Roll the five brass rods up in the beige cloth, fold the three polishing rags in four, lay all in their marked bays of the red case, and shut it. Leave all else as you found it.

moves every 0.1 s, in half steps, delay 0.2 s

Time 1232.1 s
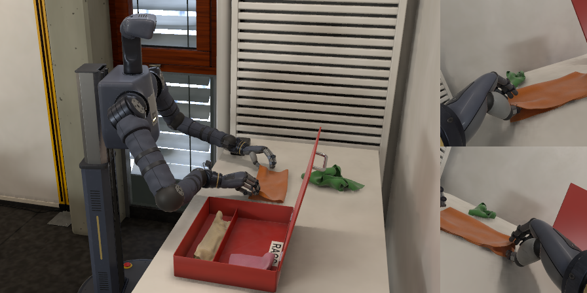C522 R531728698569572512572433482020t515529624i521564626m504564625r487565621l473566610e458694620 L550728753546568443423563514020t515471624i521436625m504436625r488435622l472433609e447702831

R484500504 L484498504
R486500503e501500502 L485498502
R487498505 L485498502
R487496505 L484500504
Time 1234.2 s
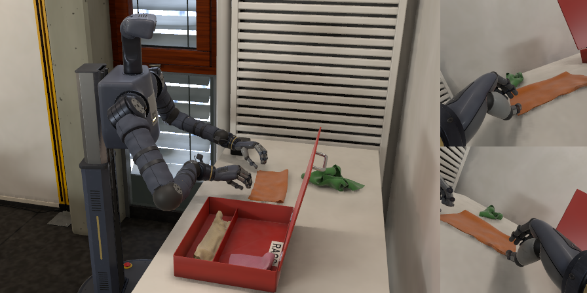C522 R523722701561577517579439493020t515529624i521564625m504564625r487565621l473566610e457691616 L541724756545571445424562520020t515471624i521436625m504436625r488435622l472433609e441698838

R504484500497488506500 L503490501504504500500
R500494500
hold
hold
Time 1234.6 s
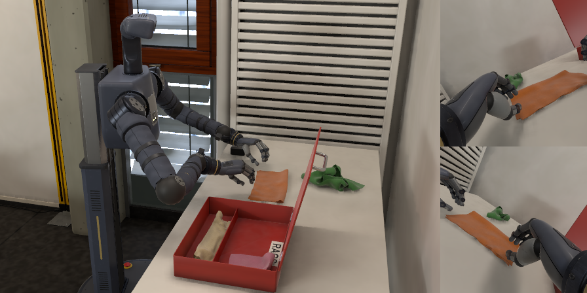C522 R524718701553582521583445505020t515529624i521564625m504564625r487565621l473566610e460683611 L542722756543574448425561526020t515471624i521436625m504436625r488435622l472433609e446692842

R506500503499494503500t500496500i500504500m500504500r500504500l500505500 L508500498502500499500i500499500r500501500l500501500
R514500504496488505500t500487500i500513500m500513500r500512500l500512500 L514500497503502498500t500495499i500502500m500501500
R520500507492482507500t500479500i500520500m500520500r501515501l499521500 L519502494506502499500t500499500i500501500
R524498509491476508500t500479500i500521500m500518500r500520500l500517500 L526502492506502499500t500493498i500503499m500502499
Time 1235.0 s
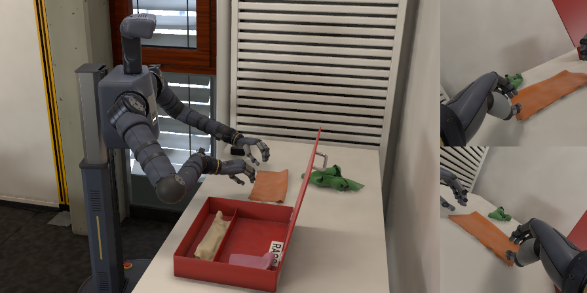C522 R525718702552583522584446508024t515528624i521566626m504566625r487567621l473569610e460682611 L543722756543574449426562526020t515471624i521435625m504436625r488436622l472434609e447692842

R525498511489474509500m500514500r500515500l501510499 L526502492506502499500t500502501i500500501m499500500
R525498511489474509500l501505498 L525500491505502497500i500500501m500499500
R524498514489474509500 L523500492507504496500
R524498514490474510500e534452503 L521502493508504498500
